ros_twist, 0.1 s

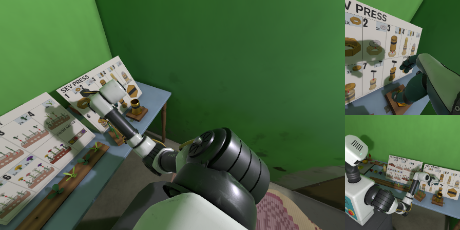R 581 -319 185, 27 -7 -96, 73 -64 25, 59, tips 16 10 125, 24 84 125, 6 84 126, -10 40 66, -22 39 59. Base. Head -56 47. Camera 70 -53 644, 34 -57 -75, -83 -56 5

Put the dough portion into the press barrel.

twist: {linear: {x: 0.035, y: 0.221, z: 0.053}, angular: {x: -0.33, y: -0.23, z: 1.17}}
gripper: {position: 0.059}
thumb: {thumb_x: 0.000, thumb_y: 0.000, thumb_z: 0.000}
index: {index_x: 0.000, index_y: 0.000, index_z: 0.000}
middle: {middle_x: 0.000, middle_y: 0.000, middle_z: 0.000}
ring: {ring_x: 0.000, ring_y: 0.000, ring_z: 0.000}
little: {little_x: 0.000, little_y: 0.000, little_z: 0.000}
cmd_vel: {linear: {x: 0.000, y: 0.000}, angular: {z: 0.00}}
head: {pan: 0.00, tilt: 0.00}
